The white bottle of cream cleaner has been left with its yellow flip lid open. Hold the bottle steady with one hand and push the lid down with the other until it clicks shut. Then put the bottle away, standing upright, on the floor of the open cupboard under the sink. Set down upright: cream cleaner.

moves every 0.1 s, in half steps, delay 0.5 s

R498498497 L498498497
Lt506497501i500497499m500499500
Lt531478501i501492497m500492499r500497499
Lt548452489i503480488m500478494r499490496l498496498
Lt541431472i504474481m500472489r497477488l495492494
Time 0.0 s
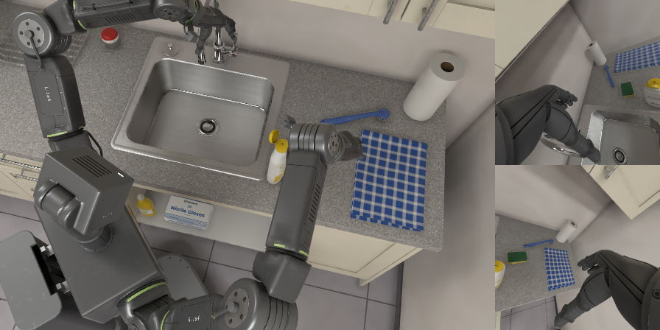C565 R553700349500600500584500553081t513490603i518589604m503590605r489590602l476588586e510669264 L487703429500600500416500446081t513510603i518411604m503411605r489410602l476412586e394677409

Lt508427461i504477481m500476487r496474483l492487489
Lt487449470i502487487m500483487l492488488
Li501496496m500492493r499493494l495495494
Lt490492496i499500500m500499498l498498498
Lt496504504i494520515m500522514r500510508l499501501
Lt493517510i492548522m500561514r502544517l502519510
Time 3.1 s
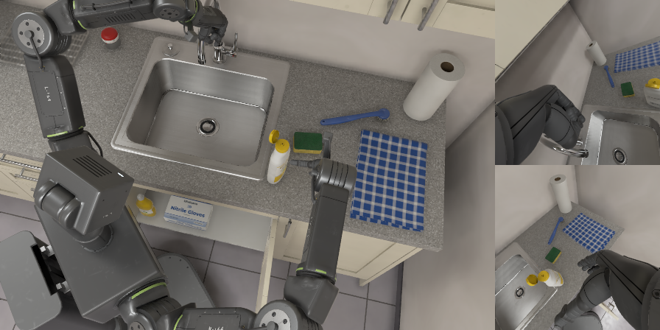C565 R544726356442562553577563512081t513490603i518589604m503590605r489590602l476588586e526686257 L487703429500600500416500446000t518462568i514460604m505463562r491466555l481467550e394677409

R463560513514538575500e524566486
R467558512512538574500e522566485
R469558511509538574500
R472558509506540573500
R473558506503540573500
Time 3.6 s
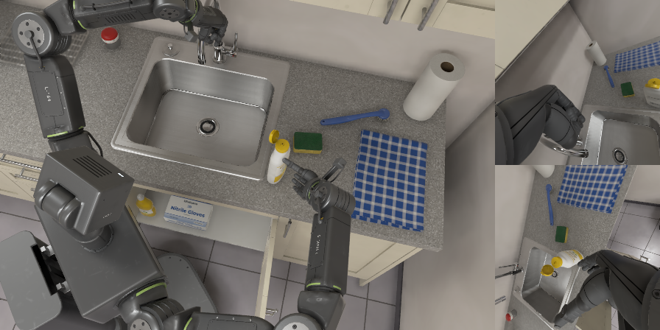C565 R536738360436520574537592508081t513490603i518589604m503590605r489590602l476588586e533700253 L487702429500600500416500446000t518462568i514460604m505463562r491466555l481467550e394677409

R475556505502542574500
R475558502499542573500
R477558501496542573500
R477560499493542572500
R478560496491540572500
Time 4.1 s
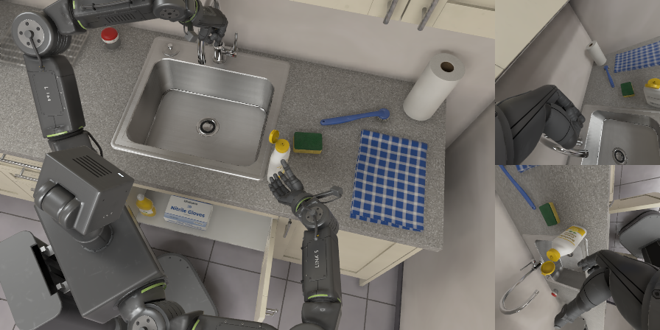C565 R530749364458485589489599511081t513490603i518589604m503590605r489590602l476588586e536713250 L487703429500600500416500446000t518462568i514460604m505463562r491466555l481467550e394677409

R478558496489540573500
R475556495487538574500
R475554495484538573500
R472550495486536575500
R471546496486534575500
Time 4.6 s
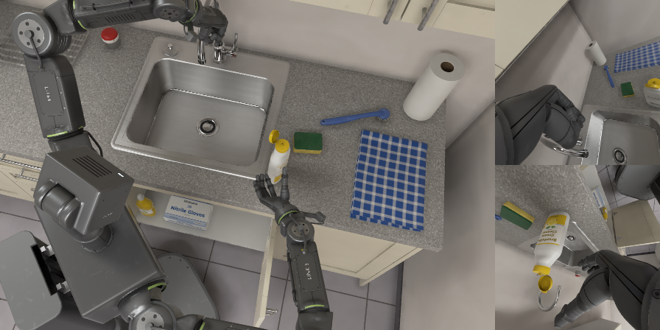C565 R527761365497475597446582519081t513490603i518589604m503590605r489590602l476588586e537728247 L487702429500600500416500446000t518462568i514460604m505463562r491466555l481467550e394677409

R472540497486532575500
R474534498487530574500
R477526499490526567500
R482518498493522558500
R487512499494516545500
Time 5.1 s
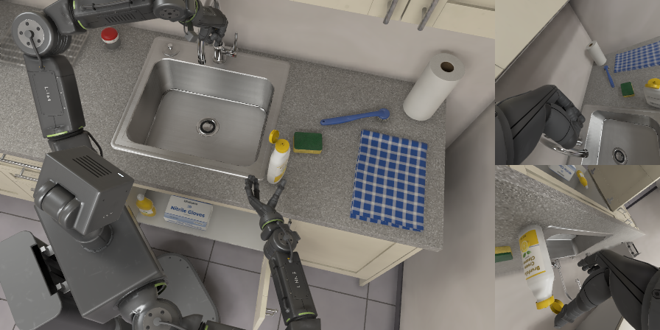C565 R524772364532492594418548532081t513490603i518589604m503590605r489590602l476588586e536744245 L487702429500600500416500446000t518462568i514460604m505463562r491466555l481467550e394677409

R490506500497512531500
R493504500499506520500
hold
hold
hold
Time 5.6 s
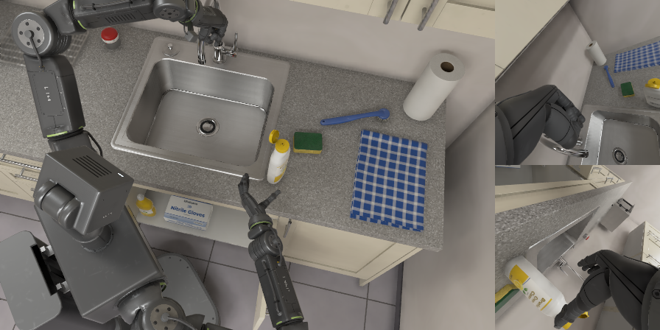C565 R520779364547519586412510546081t513490603i518589604m503590605r489590602l476588586e532755244 L487703429500600500416500446000t518462568i514460604m505463562r491466555l481467550e394677409

hold
hold
R498498497
R497498495
hold
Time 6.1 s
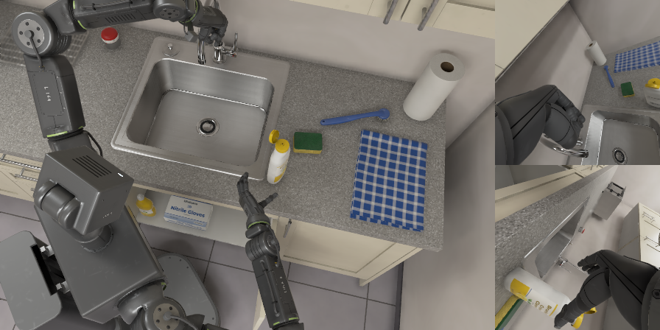C565 R519780364548526584413500549081t513490603i518589604m503590605r489590602l476588586e531757244 L487703429500600500416500446000t518462568i514460604m505463562r491466555l481467550e394677409

R498498497
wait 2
R502502503 L499502496502502499500
R506504513 L503506493501504497500
R515510526 L508512487502506496500
R523516538499502498500 L515518483503508493500
R532524551 L520526477503512491500
R536528560t500502501i500498501m500497500r500497500l500498501 L526534470502516489500
R538526566t500505501i500495501m500495500r500495500l500497502 L531542464503520486500
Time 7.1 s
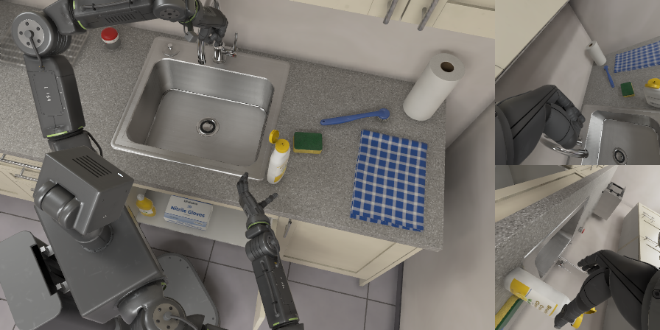C565 R519781365548526584413500549081t513490603i518589604m503590605r489590602l476588586e531757244 L487703428500600500415500447000t518462568i514460604m505463562r491466555l481467550e394677409

R538522566t500504501m500495500r500495500 L535548459503524483500
R536518560t500506500i500495500m500495500r500495500 L539552454507526481500
R533512555t500506500i500495500m500495500r500495500l500497502 L542556452505528479500
R527506547t500505500i500495500m500495500r500495500l500496502 L544558451505528479500
R521502539t500505500i500495500m500495500r500495500 L546558450505528479500
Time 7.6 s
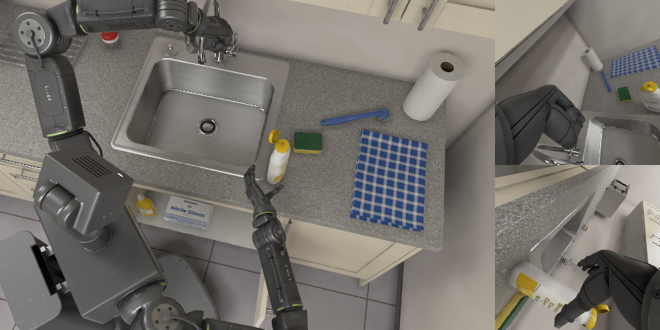C565 R525785375548526584413500550081t513492604i518586605m503587605r490587602l476586587e533758255 L492709424506600502411507454000t518462568i514460604m505463562r491466555l481467550e394679411

R516500528t500506500i500495500m500495500r500495500l500497501 L546560450505528479500
R511498519i500495500m500495500r500495500l501497501 L545558448505528479500
Rt500505500i500495500m500495500r500495500 L546560450505528479500
R502498503t500505500i500495500m500495500r500495500l500494502 L547558449505526482500
Rt500505500i500495500m500495500r500495500l500490502 L547558449504522485500
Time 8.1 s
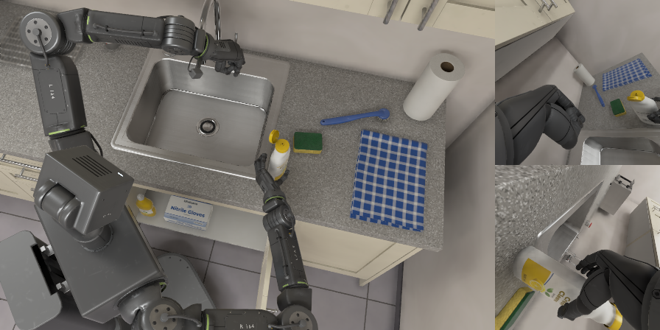C565 R532788386549526584413501550066t513500604i518578605m503579605r490579602l476582589e535756267 L501720416520598504406520472000t518462568i514460604m505463562r491466555l481467550e395683414

Rt500505500i500495500m500495500r500495500 L546556450502518489500
Rt500504500i500495500m500495500r500495500l500495500 L541550453502514492500
Rt500504500i500495500m500495500r500495500l500496500 L537544458502510492500
Rt500504500i500501500m500495500r500495500l500496500 L531534464
Ri500498500m500499500r500495500l500496500 L525528473
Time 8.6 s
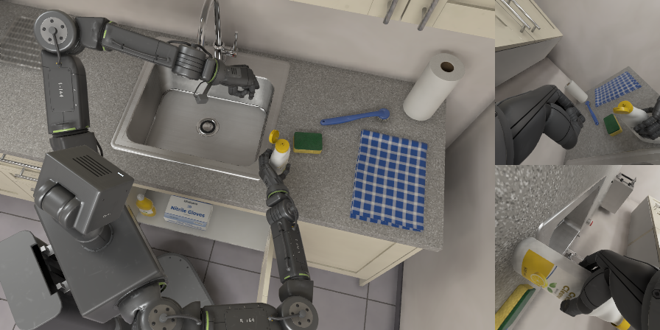C565 R534788389549526584414501550049t513508604i518570605m503571605r490571602l477573592e535755270 L512732406533594503406533490000t518462568i514460604m505463562r491466555l481467550e402685416

Rt501514498i500494499m500498499r500499500 L518518480
Rt501522496i500489499m500496499r500498499 L512512485
Rt501524495i500489498m500495499r500497499
Rt501524495i500487498m500493499 L501502494
Rr500497500
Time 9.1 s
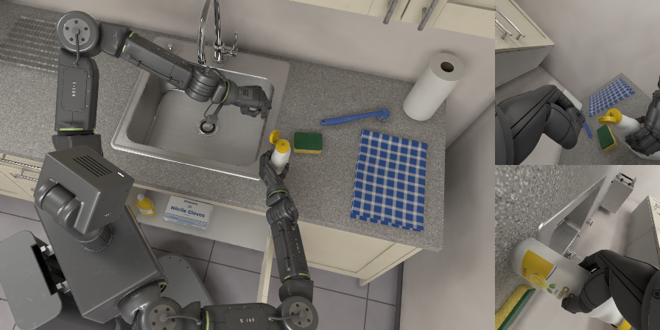C565 R534788389549526583414501550043t513511605i518567605m503566606r490565602l477565592e535755270 L519740398537593502407537497000t518462568i514460604m505463562r491466555l481467550e412688418

hold
hold
hold
hold
L498498497
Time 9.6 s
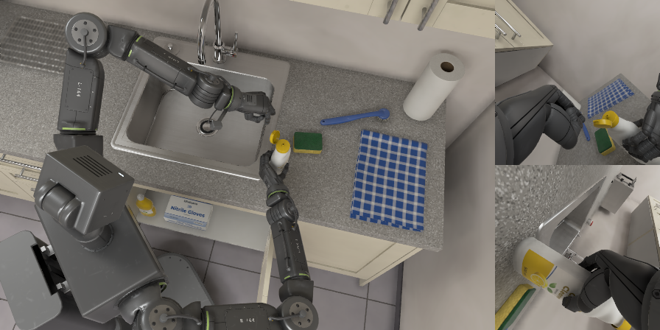C565 R534788389549526583414501550040t513513605i518565605m503566605r489566602l477565592e535755270 L521742397538593501407538497000t518462568i514460604m505463562r491466555l481467550e414689419

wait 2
L498506497
L496518498
L495538496
L497552495
L504558492
L515554487
L529538478
L539524471
L545510467
L546504469
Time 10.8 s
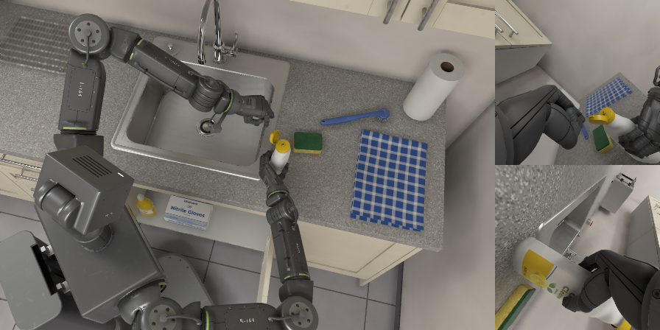C565 R534788389549526583414501550040t513513605i518565605m503566605r489566602l477565592e535755270 L521748397538593501407538497000t518462568i514460604m505463562r491466555l481467550e416695422

L543502471
L538504474
L528504481
L517504486
L509504492
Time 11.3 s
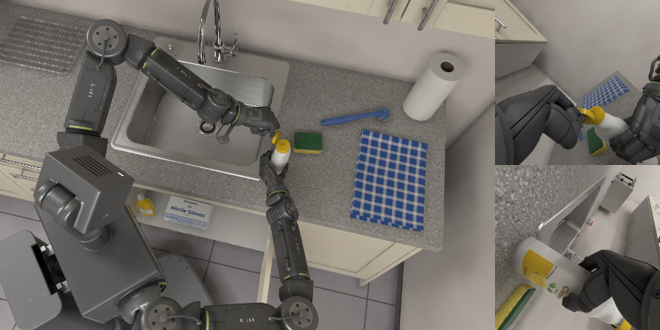C565 R534788389549526583414501550040t513513605i518565605m503566605r489566602l477565592e535755270 L527755392537593501407537497000t518462568i514460604m505463562r491466555l481467550e426698421

hold
hold
hold
hold
L499504498
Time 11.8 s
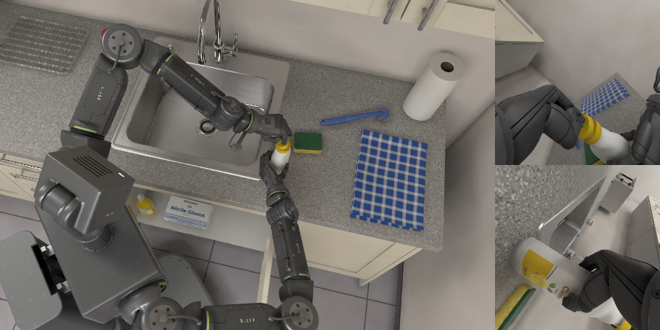C565 R534788389549526583414501550040t513513605i518565605m503566605r489566602l477565592e535755270 L534756388537593501407537497000t518462568i514460604m505463562r491466555l481467550e432699419

L499508498
L499512498
L497514499
L497514499
L497514499i500499500
L499518498
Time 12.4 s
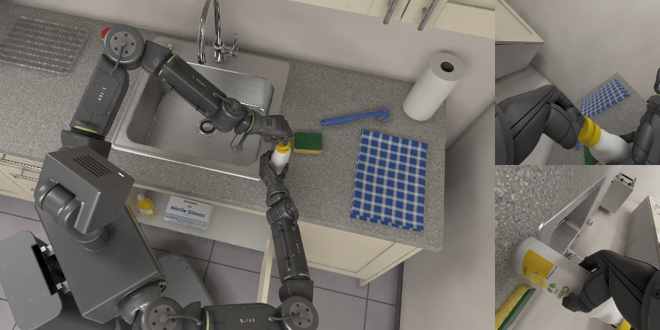C565 R534788389549526583414501550040t513513605i518565605m503566605r489566602l477565592e535755270 L534756388538593501407538497000t518462568i514460604m505463562r491466555l481467550e433699419

L500520500i500499501
L500522500i500502500
L498528501
Rt499524494i499487498r501497499l501499500 L499532503499500503500i501505498
L502500503500500500500
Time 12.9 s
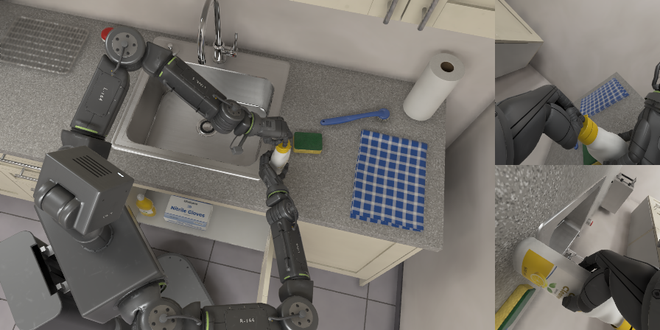C565 R533788389549526584413501550040t513513605i518565605m503566605r489566602l477565592e535755270 L534758388538592501408538497000t518462568i514458605m505463562r491466555l481467550e433701420

L503500505499500503500i501506498
Li500505498
Li500503499
Li500503499
hold
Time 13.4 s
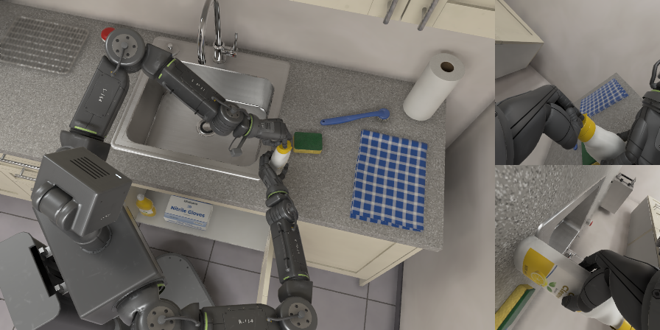C565 R533788389549526584413500550040t514513605i517566605m503566605r490565602l477565592e535755270 L534759387539592501408539497000t518462568i514457605m505463562r491466555l481467550e433702420

Rt501528492i500483496m501491497l500498500 L496500501501500502500i500501500
Rt501532490i500481496m501489497r500495499 L493494504
L490484510504500502500
L484466518508500502500
R498496497t502533489 L475446527511500502500i500499500
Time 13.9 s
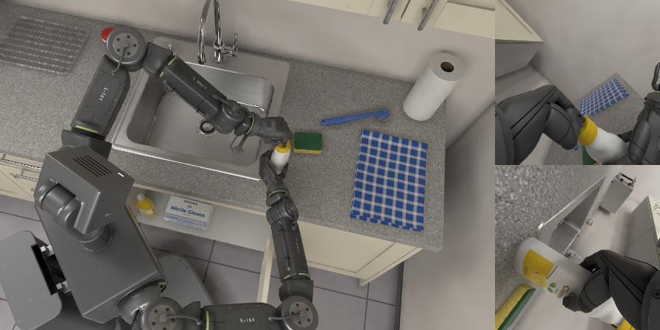C565 R534788389549526584413501550040t513513604i517566605m503566606r490566602l477565592e535755270 L534759388538592501408538497000t518463568i515461604m505463562r491466555l481467550e433701420

R499492498 L464428539516502502500
R498482497 L452412547521504503500e435428479
R497470492 L440404550527508504500e418442486
R495458482 L427402549531512503500e408458492
R492452464 L414404541534514504500i499497501e399468494
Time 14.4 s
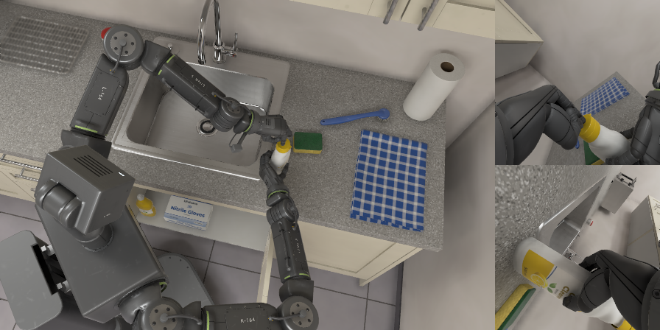C565 R534788389549526583414501550040t512513605i517565605m504566605r490566602l477565592e535755270 L533756390537593503407537498000t518463568i515462604m505463562r491466555l481467550e430697419

R488450440t497532489l499498500 L404408529537514504500e396472489
R485460411 L396414517538510506500i500499501e393480485
R486470386 L391418506536508507500i500499500e392490484
R482484367 L386422495535502505500e391492478
R483492357 L384424489531498503500e394500475
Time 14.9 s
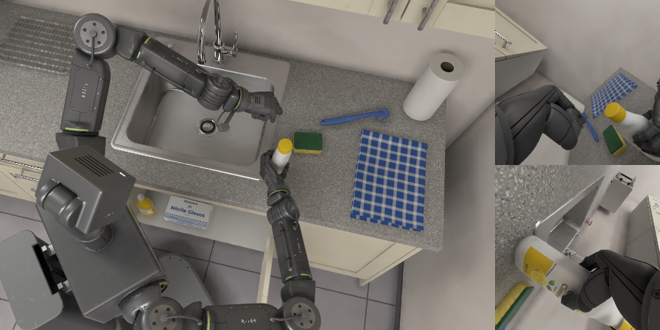C565 R534784388549526583414501550039t516514604i518566605m504566605r490565602l477564592e536751267 L523738401536592516407536508000t518463568i515462604m505463562r491466555l481467550e413686417

R481496354 L382426483530494501500
R479502355t496532489r501496500l501498500 L382426479527490501500
R473510368 L382426476524486500500
R465526388 L383424473523482499500
R456548417 L384424472523480499500
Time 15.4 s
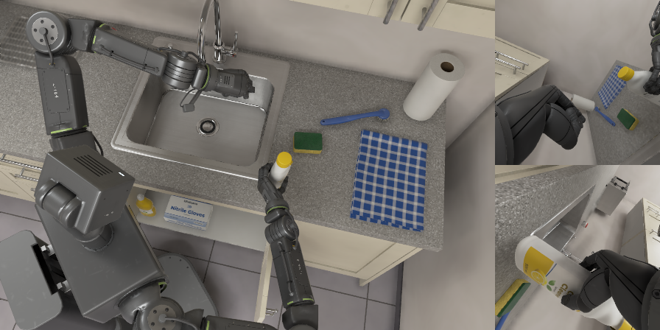C565 R531778368549526583414501550039t515514604i518566605m504565605r490565602l477564592e535748245 L502721405536586536407530522000t518463568i515460604m505463562r491466555l481467550e390684414

R445568443 L384424472522476497500
R433590473 L386424471519474497500
R426606494 L386422471519472497500e439502452
R421618508t495533489 L387422468518472495500e430492429
R417620513 L388420467518470495500e420484404
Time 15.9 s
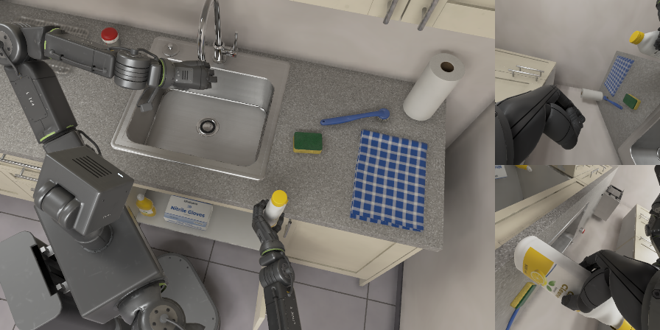C565 R527781342549526583414501550039t515514604i518566605m504565605r490565602l478564592e525746222 L479706401533578553406527520000t518463568i515460604m505463562r491466555l481467550e371689409

R415622514 L387418465517470493500e415484381
R415620514 L389418464516468492500e415490364
R418620515 L393420466516468492500e424500363
R422612514 L402428470516470492500e443506387
R431598513 L417438474513474494500e462508415
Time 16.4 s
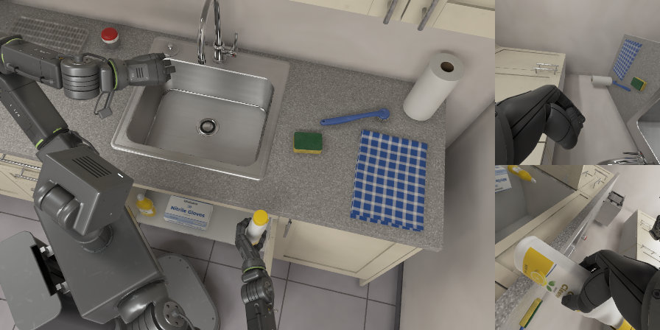C565 R513801339548526584413501550039t514513604i518566605m504565605r490565602l478564592e514766221 L456690396525568569404528507000t518463568i515460604m505463562r491466555l481467550e358689398

R443580509 L435450479510480493500e473508431
R460558508 L454464485507486496500e481506443
R472538505 L471478489505490497500e487504456
L484488494e492502474
hold
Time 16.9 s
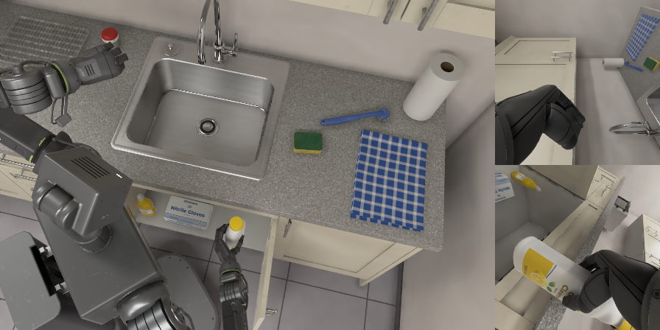C565 R498825342549525584414501550039t514513604i518566605m504565605r490565602l478564592e500785226 L435674390514559580406534491000t518463568i515460604m505463562r491466555l481467550e344689375

hold
hold
hold
hold
hold
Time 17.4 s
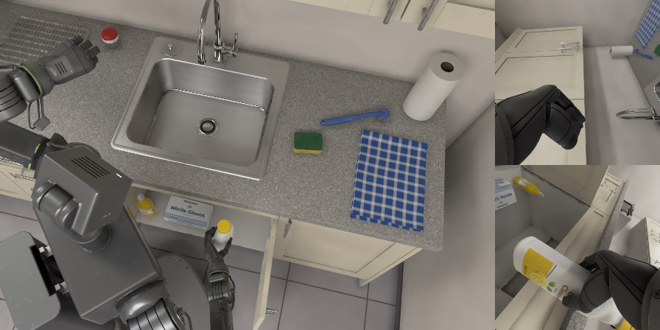C565 R491835343549525584414501550039t514513604i518566605m504565605r490565602l478564592e494789229 L427668388508555583408537485000t518463568i515460604m505463562r491466555l481467550e341690367

R499498498
R499504498e502506499 L499506498e502506499
R499514498e502516499 L499516498e502516499
R500526500e502528499 L499528498e502530499
R500538500e502542499 L499540498e500542500
R500548500e500550500 L499552498e500552500
R499560498e498556501 L499562498e498560501
R499564498e499558503 L499566498e497562502
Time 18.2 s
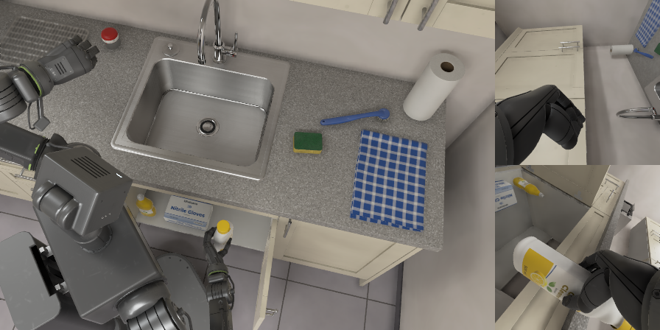C565 R491836343549526583414501550039t514513604i518566605m504565605r490565602l477564592e494790229 L427669388508555583408537485000t518463568i515460604m505463562r491466555l481467550e341691367

R497560499e498558501 L497562499e498560501
R499556498e500556500 L497558499e500558500
R499554498e500556500 L499556498e500556500
R499554498e500556500 L499556498e500556500
R500552500e500556500 L499554498e500554500
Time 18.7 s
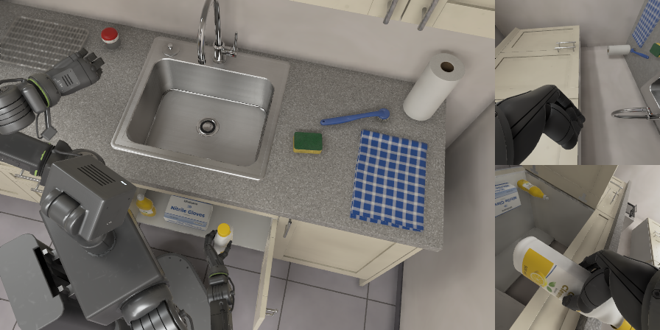C565 R491847343549526584413501550039t514513604i518566605m504565605r490565602l478564592e494800229 L427680388508555583408537485000t518463568i515460604m505463562r491466555l481467550e341701367

R500552500e500556500 L499556498e500554500
R499552498e499554498 L499554498e500554500
R499550498e501554497 L499552498e500552500
R499552498e501554497 L499552498e500554500
R499552498e502556499 L499556498e500556500
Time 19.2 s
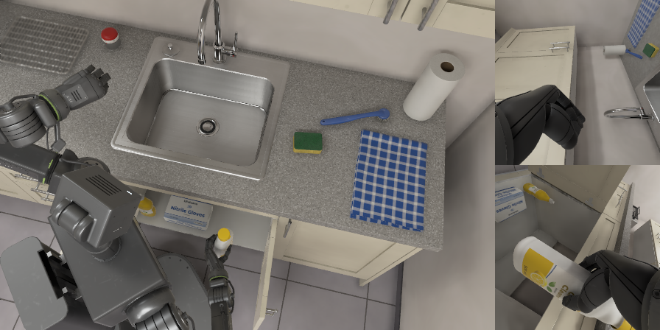C565 R491859343549526584413501550039t514513604i518566605m504565605r490565602l478564592e494812230 L427692388508555583408537485000t518463568i515460604m505463562r491466555l481467550e340713367

R500554500e500556500 L499558498e500558500
R500552500e501556497 L499554498e500556500
R500554500e500556500 L499554498e500556500
R499552498e501556497 L499554498e500554500
R499552498e501556497 L499556498e500556500
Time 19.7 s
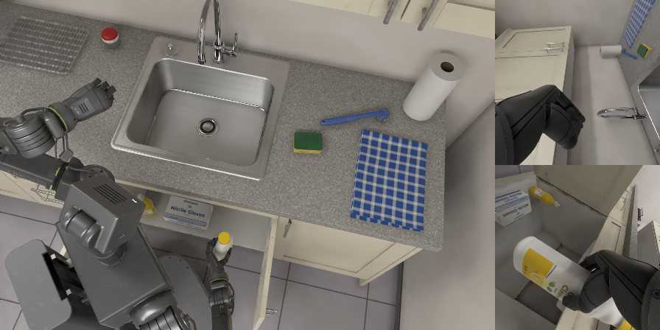C565 R491870343549526583414501550039t514513604i518566605m504565605r490565602l478564592e494823230 L427703388508555583408537485000t518463568i515460604m505463562r491466555l481467550e341724367

R499554498e501556497 L499556498e500556500
R499554498e500556500 L499556498e500556500
R499554498e500554500 L499554498e500556500
R500548500e501554497 L499552498e502554499
R500542500e502552496 L497544499e503550498
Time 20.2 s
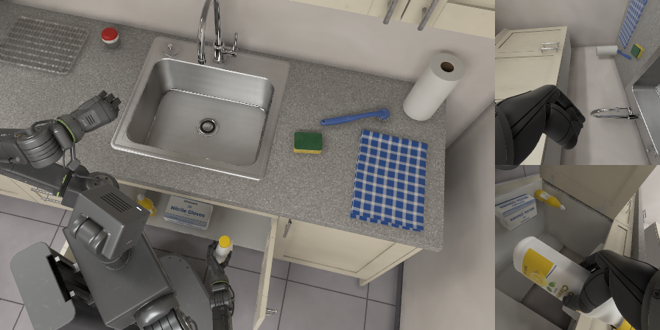C565 R491881343549526584413501550039t514513604i518566605m504565605r490565602l478564592e494834230 L427714388508555583408537485000t518463568i515460604m505463562r491466555l481467550e341735367

R500530500e501542494 L497532499e503540498
R499516498e502526496 L499518498
hold
hold
hold
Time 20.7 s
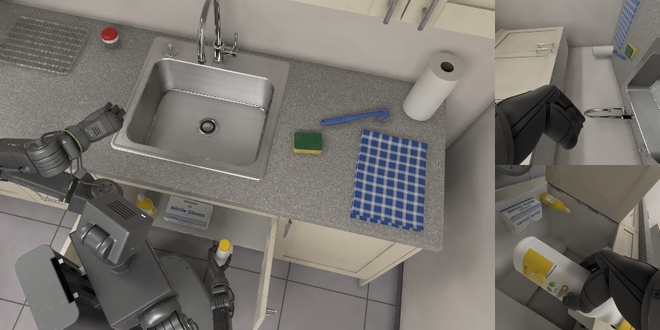C565 R491892343549526583414501550039t514513604i518566605m504565605r490565602l478564592e494845229 L427725388508555583408537485000t518463568i515460604m505463562r491466555l481467550e341746367

hold
R500500500 L497502499
R500506500 L499508498
R500514500t495533489l499498500e500516500 L499516498e500516500
R499526498e499530498 L500528500e500528500
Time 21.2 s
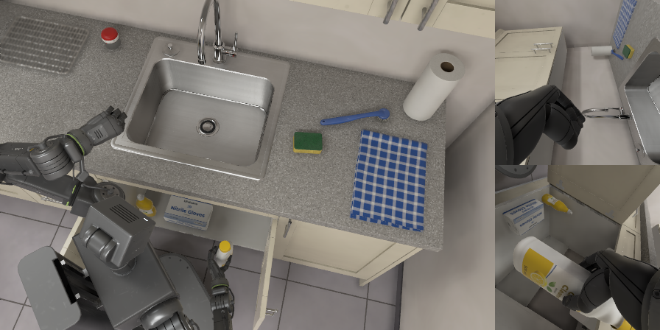C565 R491894343549526583414501550039t514513604i518566605m504565605r490565602l478564592e495849229 L427727387508555583408537485000t518463568i515460604m505463562r491466555l481467550e341749366

R499538498e501544497 L500542500e502544499
R499550498e499552498 L500552500e500552500
R499560498e498558501 L499564498e498560501
R500564500e498560504 L499568498e497562502
R500562500e498558501 L499564498e498560501
R500556500e500556500 L497558499e498558501
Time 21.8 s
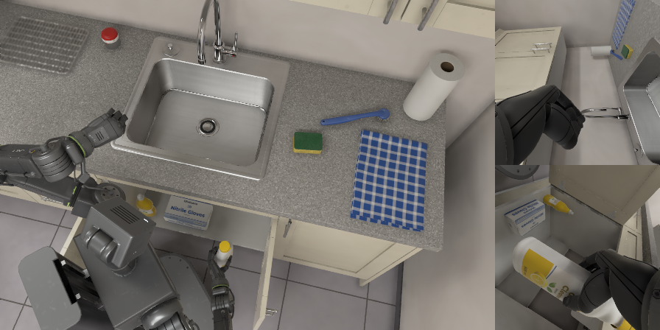C565 R491898343549526583413501550039t512513604i518565605m504565605r490565602l477565592e495852229 L427731388508555583408537485000t518463568i515460604m505463562r491466555l481467550e341753367

R499554498e500556500 L499556498e500556500
R499554498t497533489i500482496m500490497r499495499l501497500e500556500 L499556498e500556500
R499556498e500556500 L499558498e500556500
R499554498e500556500 L499554498e500556500
R500554500e500556500 L499556498e500556500
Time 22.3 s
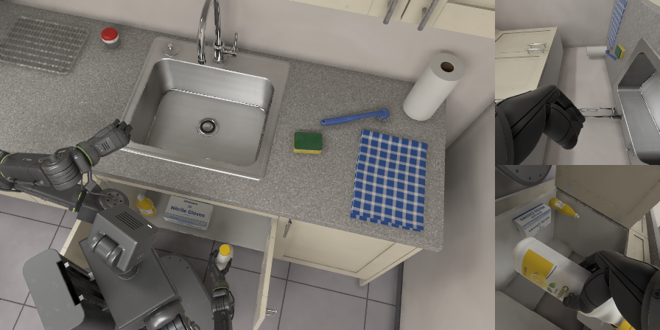C565 R491911343549526584414500550039t512513604i518565605m504565605r490565602l477565592e494864230 L427744388508555583408537485000t518463568i515460604m505463562r491466555l481467550e341765367

R500552500e499556498 L499554498e500554500
R500554500e500554500 L499556498e500556500
R499552498e501554497 L500554500e500554500
R499552498e502554499 L500554500e500554500
R499552498t498533489l499497500e501554497 L500554500e500554500
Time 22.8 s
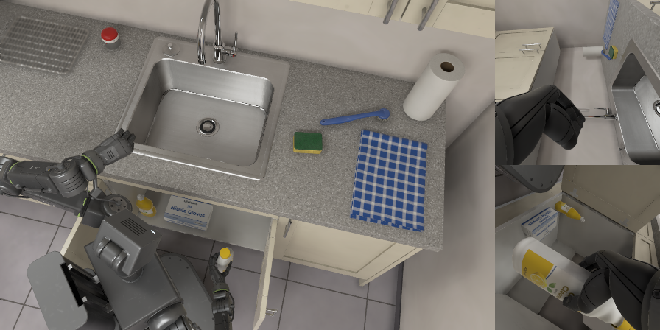C565 R491923343549526584413501550039t512513604i518565605m504565605r489565602l477565592e494875230 L427756387508555583408537485000t518463568i515460604m505463562r491466555l481467550e340777367

R500552500e500554500 L499554498e500556500
R500550500e499554498 L499554498e500554500
R500548500e501554497 L499552498e500554500
R499550498e501554497 L499554498e500554500
R499552498e502554499 L497554499e500556500
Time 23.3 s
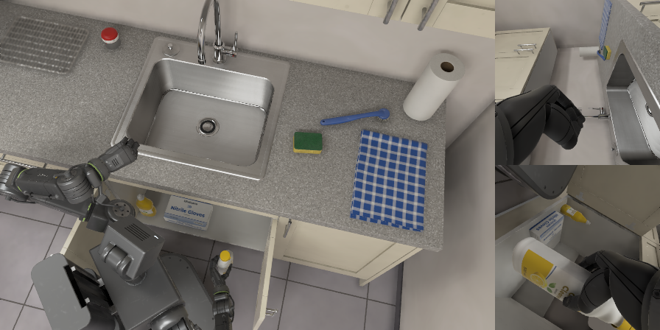C565 R491934343549526583414501550039t512513604i518565605m504565605r489565602l477565592e494886230 L427767388508555583408537485000t518463568i515460604m505463562r491466555l481467550e341788367

R499552498e500554500 L497554499e500554500
R500550500e500554500 L499550498e500552500
R500542500e501552497 L499544498e503548498
R500532500e501544494 L500534500e505540497
R499520498e502530496 L500522500e503528498
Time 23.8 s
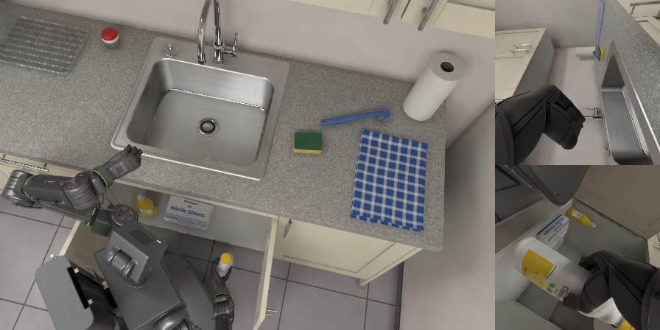C565 R491945343549526584413501550039t513513604i518565605m504565605r489565602l477564592e494897230 L427778387508555583408537485000t518463568i515460604m505463562r491466555l481467550e341799367

hold
L499504498
hold
R500498500
Rt499533490i499482496r501495499l501497500
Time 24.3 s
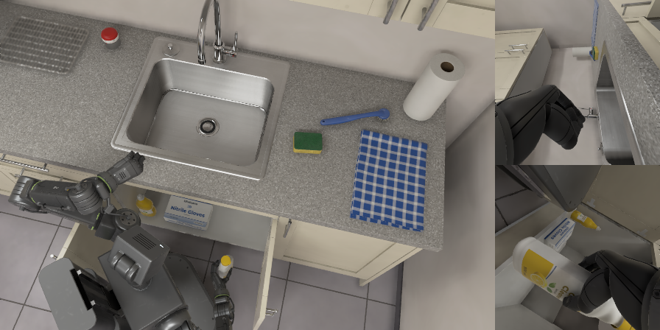C565 R491953343549526583414501550039t513513604i518565605m504565605r489565602l477564592e494907229 L427786388508555583408537485000t518463568i515460604m505463562r491466555l481467550e341808367

hold
R500498500
R501500509500502500500
R503502519
R507506539500506500500
R512510557497510499500
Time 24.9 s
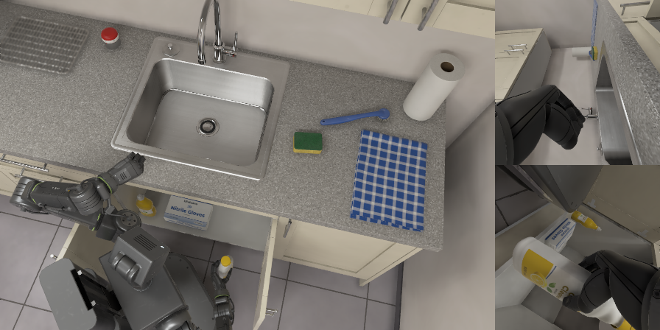C565 R491954343549526583414501550040t513513604i518565605m504565605r490565602l478564592e495908229 L427787388508555583408537485000t518463568i515460604m505463562r491466555l481467550e341808366

R516514584497514499500
R519518603497518499500
R522520618497520499500
R524522624496520501500
R525524623496518501500
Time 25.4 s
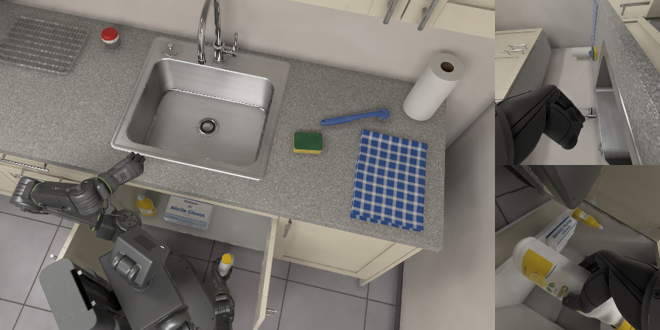C565 R492955348551526582415501553040t513513605i518565605m504565605r490565602l478564592e493911233 L427787388508555583408537485000t518463568i515460604m505463562r491466555l481467550e341808367

R523528620496514501500
R523528612497510499500
R519530603
R518530594500504500500
R517528585t498534489m500491498r500496500l499498500
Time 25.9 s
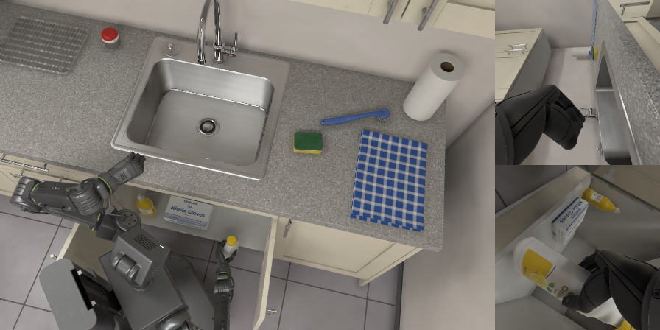C565 R497960371561528574422502563040t513513605i518565605m504565605r490565602l478564592e486920255 L427787388508555583408537485000t518463568i515460604m505463562r491466555l481467550e341808366

R514524570
R510518558
R508514540
R506508527
hold
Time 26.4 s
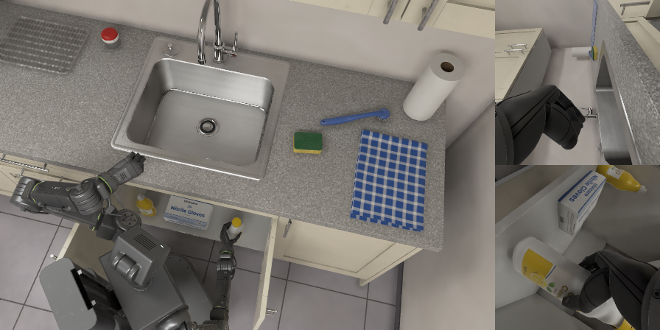C565 R502967392565529571426503567040t513513604i518565605m504565605r490565602l477564592e484920279 L427787388508555583408537484000t518463568i515460604m505463562r491466555l481467550e341808366

R501498504
hold
hold
hold
Re511496502
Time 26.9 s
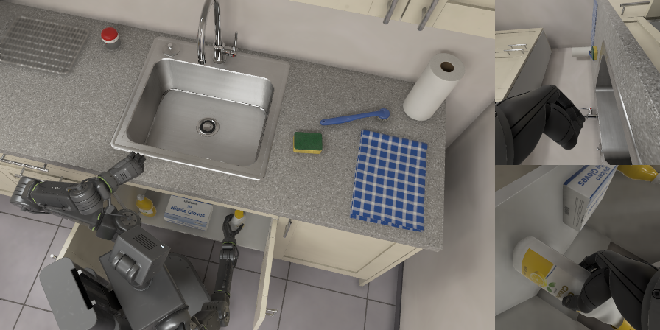C565 R503970400565529571426503567040t513513604i518565605m504565605r490565602l477564592e484916291 L427787388508555583408537484000t518463568i515460604m505463562r491466555l481467550e341808366

hold
Re524492503
hold
Re527490504
R500500500
R499504498
